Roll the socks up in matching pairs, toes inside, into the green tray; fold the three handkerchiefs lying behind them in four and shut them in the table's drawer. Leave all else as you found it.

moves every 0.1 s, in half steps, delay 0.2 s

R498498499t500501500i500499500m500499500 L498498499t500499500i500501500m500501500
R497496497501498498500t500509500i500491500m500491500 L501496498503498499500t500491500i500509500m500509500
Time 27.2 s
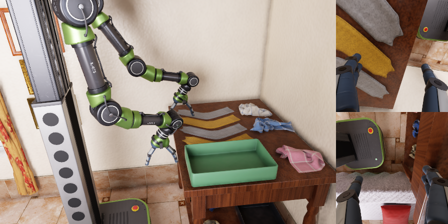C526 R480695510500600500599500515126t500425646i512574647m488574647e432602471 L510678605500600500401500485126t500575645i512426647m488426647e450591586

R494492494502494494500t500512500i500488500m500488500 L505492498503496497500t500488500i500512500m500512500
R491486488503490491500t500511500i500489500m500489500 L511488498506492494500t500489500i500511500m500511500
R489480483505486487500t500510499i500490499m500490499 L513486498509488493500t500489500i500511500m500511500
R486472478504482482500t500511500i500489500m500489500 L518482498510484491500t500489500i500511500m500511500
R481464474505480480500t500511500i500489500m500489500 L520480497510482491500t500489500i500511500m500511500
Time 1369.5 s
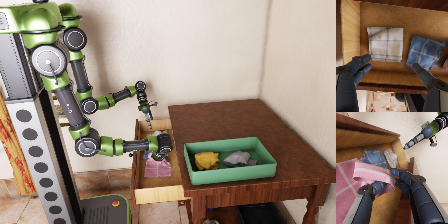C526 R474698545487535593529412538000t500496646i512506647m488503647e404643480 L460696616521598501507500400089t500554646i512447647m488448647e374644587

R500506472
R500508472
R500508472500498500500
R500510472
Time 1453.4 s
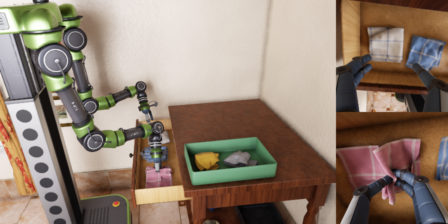C526 R473720525500600508497492600000t500494641i512507644m488506644e405642489 L460696616521598501507500400089t500554646i512447647m488448647e374644587

R499472494
R499472494504500501500
R499472492
R499472494
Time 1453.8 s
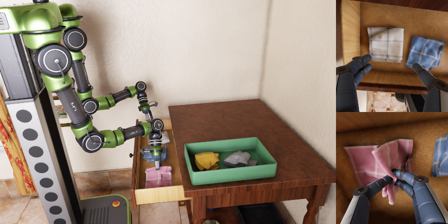C526 R474715524500600509497491600000t500494641i512507644m488506644e404643487 L460696616521598501507500400089t500554646i512447647m488448647e374644587

R499476494502498498500
R501482496
R499488496
hold
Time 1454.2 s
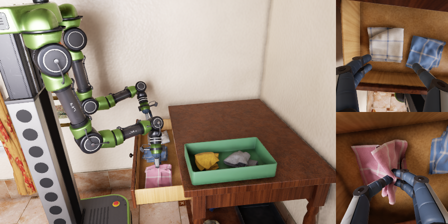C526 R474711523500599510497490599000t500494641i512507644m488506644e403643486 L460696616521598501507500400089t500554646i512447647m488448647e374644587

hold
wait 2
R499492496502500500500
R499486494504500499500
R500478490506500499500
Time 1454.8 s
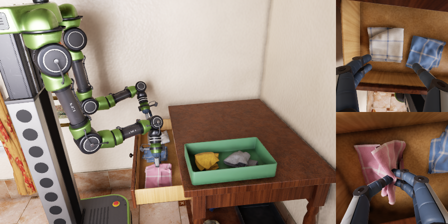C526 R474710523500599510496490599000t500494641i512507644m488506644e402643486 L460696616521598501507500400089t500554646i512447647m488448647e374644587

R498472486507500497500
R499464482509498497500
R499460478511498496500
R498454473513498496500
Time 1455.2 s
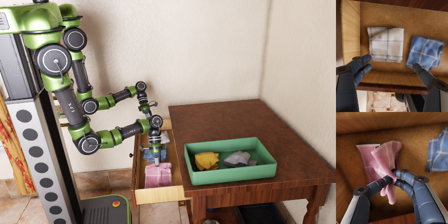C526 R474708521501599513496487599000t500494641i512507644m488506644e401643484 L460696616521598501507500400089t500554646i512447647m488448647e374644587

R498452471513498496500
R499450467513498496500
R500450464515498494500
R500450462515498494500
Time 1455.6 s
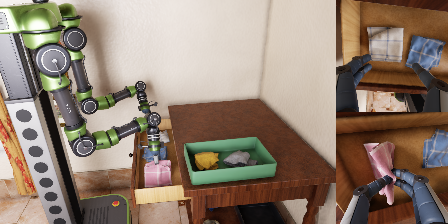C526 R474701518502598519495481598000t500494641i512507644m488506644e397644481 L460696616521598501507500400089t500554646i512447647m488448647e374644587

R498452461515498494500
R500452460513498496500
R500454460511498496500
R500454458509500495500
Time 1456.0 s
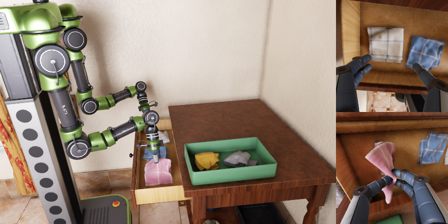C526 R474694513505596527493474596000t500494641i512507644m488506644e392644478 L460696616521598501507500400089t500554646i512447647m488448647e374644587

R499456455507500495500
R499456453
R499456451503498496500
R500456449
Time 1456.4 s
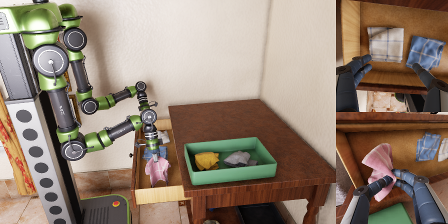C526 R474687506507595532492469595000t500494641i512507644m488506644e389644477 L460696616521598501507500400089t500554646i512447647m488448647e374644587

R500458447503498496500
R500462445503498496500
R500468445503498496500
R501474443503498496500
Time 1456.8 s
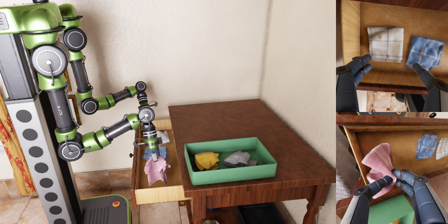C526 R474680499508594533491467594000t500494641i512507644m488506644e387644476 L460696616521598501507500400089t500554646i512447647m488448647e374644587

R503482444
R503488440498500498500
R503494438494500499500
R502498432490502500500
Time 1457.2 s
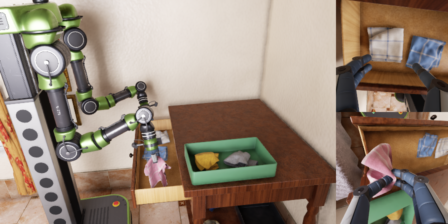C526 R475676490510593535489466593000t500494641i512507644m488506644e386644477 L460696616521598501507500400089t500554646i512447647m488448647e374644587

R503502430490502502500
R502504432488502502500
R504506436488502502500
R502508448487500504500
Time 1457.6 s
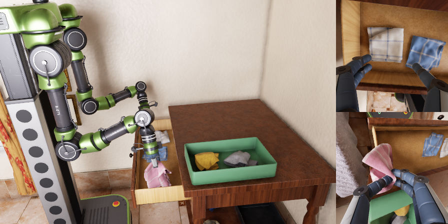C526 R476675480510594532490469595000t500494641i512507644m488506644e387644477 L460696616521598501507500400089t500554646i512447647m488448647e374644587

R502512460487500504500
R500520474487500506500
R500526484485502506500
R500534490485502508500
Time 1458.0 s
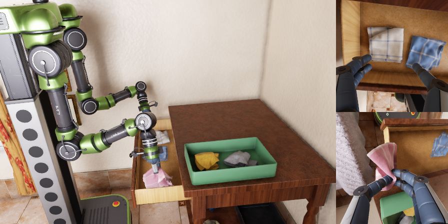C526 R476677471508596526491475596000t500494641i512507644m488506644e388644477 L460695616521598501507500400089t500554646i512447647m488448647e374644587

R501536494487502506500
R501534496489500506500
R500530498491500505500
R498520500493500503500
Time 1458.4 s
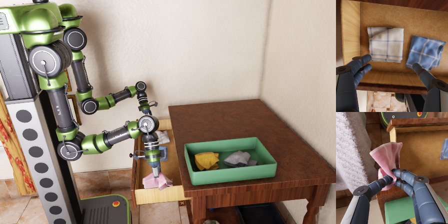C526 R476681469504598518492482598000t500494641i512507644m488506644e389644477 L460696616521598501507500400089t500554646i512447647m488448647e374644587

hold
hold
hold
hold
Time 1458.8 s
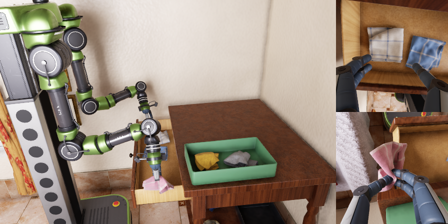C526 R476685469502599514493486599000t500494641i512507644m488506644e389644477 L460696616521598501507500400089t500554646i512447647m488448647e374644587

hold
R499498496
R499498494
R500496488
R500494486498500500500
R501494482
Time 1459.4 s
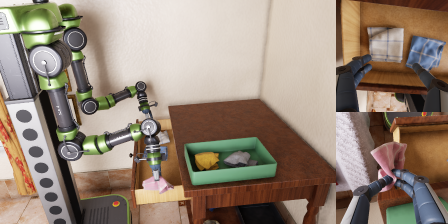C526 R476685468502599514493486599000t500494641i512507644m488506644e389644477 L460696616521598501507500400089t500554646i512447647m488448647e374644587

R499494480
R499494480498500500500
R499494480
R499494480498500500500
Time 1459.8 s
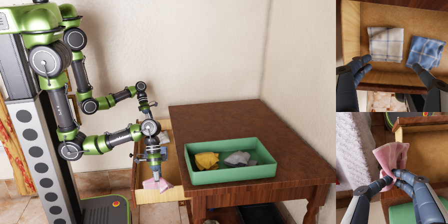C526 R477685466502599513493487599000t500494641i512507644m488506644e390644477 L460696616521598501507500400089t500554646i512447647m488448647e374644587

R499494480498500500500
R499492480
R501492480498500500500
R501492480
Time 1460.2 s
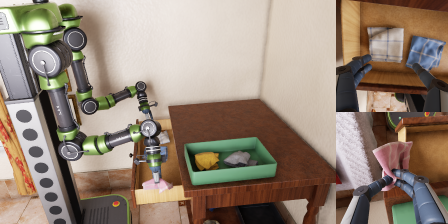C526 R477684463502599513493488599000t500494641i512507644m488506644e390644477 L460696616521598501507500400089t500554646i512447647m488448647e374644587

R499494480496500499500
R498496484
R498496486
hold
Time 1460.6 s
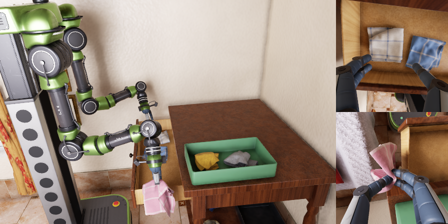C526 R477683460502599512493488599000t500494641i512507644m488506644e391644477 L460696616521598501507500400089t500554646i512447647m488448647e374644587

hold
hold
hold
hold
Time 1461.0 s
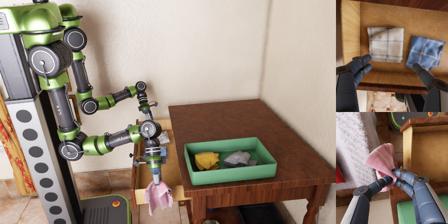C526 R477683458503599511493490599000t500494641i512507644m488506644e391644477 L460696616521598501507500400089t500554646i512447647m488448647e374644587

hold
hold
hold
hold
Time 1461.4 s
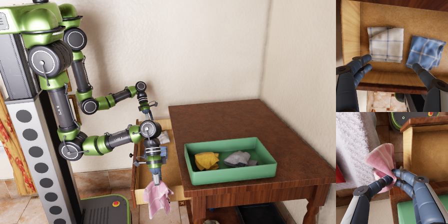C526 R477683458503599511493490599000t500494641i512507644m488506644e391644477 L460696616521598501507500400089t500554646i512447647m488448647e374644587

hold
hold
hold
hold
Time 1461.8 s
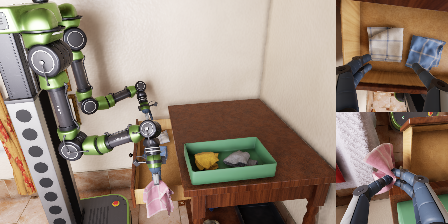C526 R477683458503599511493490599000t500494641i512507644m488506644e391644477 L460696616521598501507500400089t500554646i512447647m488448647e374644587

hold
hold
hold
hold
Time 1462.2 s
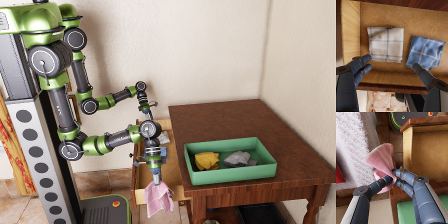C526 R477683458503599511493490599000t500494641i512507644m488506644e391644477 L460696616521598501507500400089t500554646i512447647m488448647e374644587

hold
hold
hold
hold
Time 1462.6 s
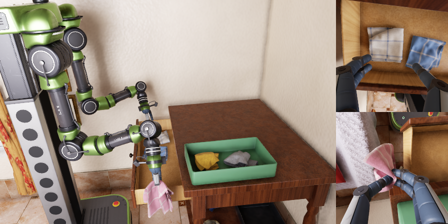C526 R477683458503599511493490599000t500494641i512507644m488506644e391644477 L460696616521598501507500400089t500554646i512447647m488448647e374644587

hold
hold
hold
hold
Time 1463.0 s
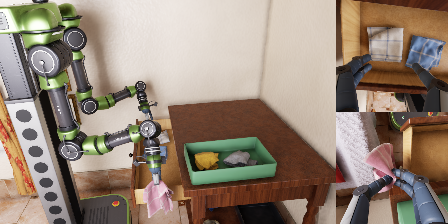C526 R477683458503599511493490599000t500494641i512507644m488506644e391644477 L460696616521598501507500400089t500554646i512447647m488448647e374644587

hold
hold
hold
hold
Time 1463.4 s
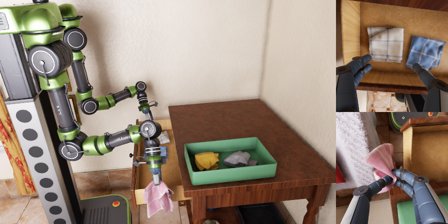C526 R477683458503599511493490599000t500494641i512507644m488506644e391644477 L460696616521598501507500400089t500554646i512447647m488448647e374644587

hold
hold
hold
hold
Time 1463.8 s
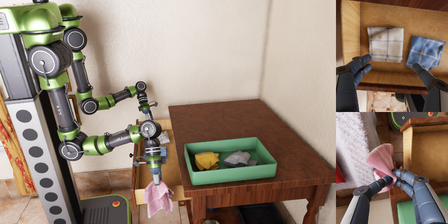C526 R477683458503599511493490599000t500494641i512507644m488506644e391644477 L460696616521598501507500400089t500554646i512447647m488448647e374644587

hold
hold
hold
R499498504
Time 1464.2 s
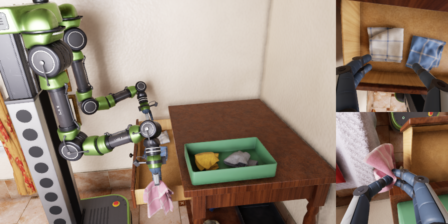C526 R477683458503599511493490599000t500494641i512507644m488506644e391644477 L460696616521598501507500400089t500554646i512447647m488448647e374644587

R498498510
R497498518
R496498526502500498500
R495498532
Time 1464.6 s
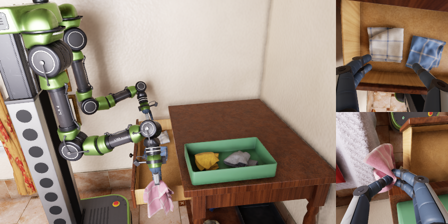C526 R477682459503599511493490599000t500494641i512507644m488506644e391644477 L460696616521598501507500400089t500554646i512447647m488448647e374644587

R495496536
R495496536
R497496536502500500500
R497498536
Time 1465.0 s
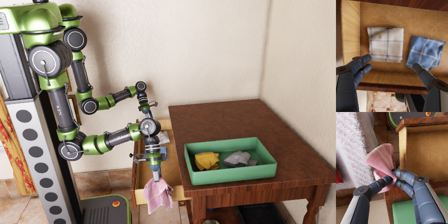C526 R477682463503599511493489599000t500494641i512507644m488506644e390644477 L460696616521598501507500400089t500554646i512447647m488448647e374644587

R497498536504500499500
R497498536
R496498538
R496496538
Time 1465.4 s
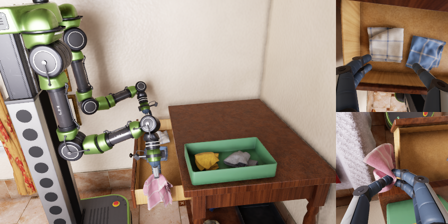C526 R476682469503599512493488599000t500494641i512507644m488506644e389644477 L460696616521598501507500400089t500554646i512447647m488448647e374644587

R494496538
R497496536502500498500
R497498536
R495498534
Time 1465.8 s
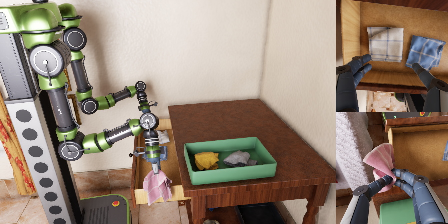C526 R476682475504599513493487599000t500494641i512507644m488506644e389644477 L460696616521598501507500400089t500554646i512447647m488448647e374644587

R495498534
R496498528502500500500
R499498522
R498498514
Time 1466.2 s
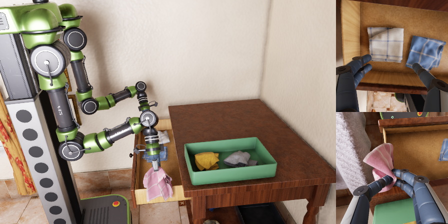C526 R476682480504599514493487599000t500494641i512507644m488506644e389644477 L460696616521598501507500400089t500554646i512447647m488448647e374644587

hold
hold
hold
hold
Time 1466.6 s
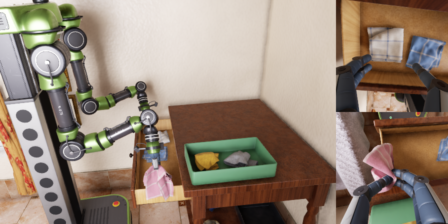C526 R475681483504599514493486599000t500494641i512507644m488506644e389644477 L460696616521598501507500400089t500554646i512447647m488448647e374644587

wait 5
R498502498
R498506498498500500500
R499514496
R499518496496500501500
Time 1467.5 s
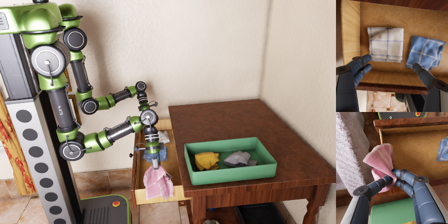C526 R475681483504599514492486599000t500494641i512507644m488506644e389644477 L460696616521598501507500400089t500554646i512447647m488448647e374644587

R499522496495500503500
R499524496493500503500
R499526496
R499526496494500501500
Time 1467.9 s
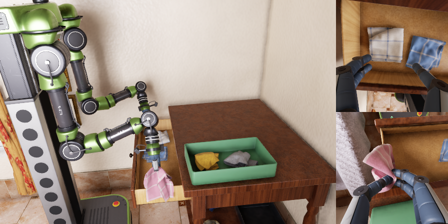C526 R475684482503599513493488599000t500494641i512507644m488506644e389644477 L460696616521598501507500400089t500554646i512447647m488448647e374644587

R499526496494500501500
R499526496493500503500
R500526498494500501500
R500526498494500501500
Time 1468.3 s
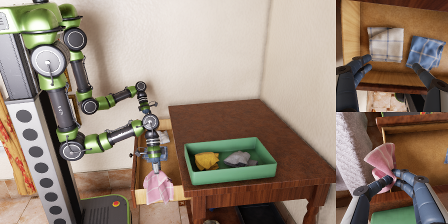C526 R475688481502600509493491599000t500494641i512507644m488506644e389644477 L460696616521598501507500400089t500554646i512447647m488448647e374644587

R500526498494500501500
R498526498494500501500
R498526500494500501500
R498528500494500501500
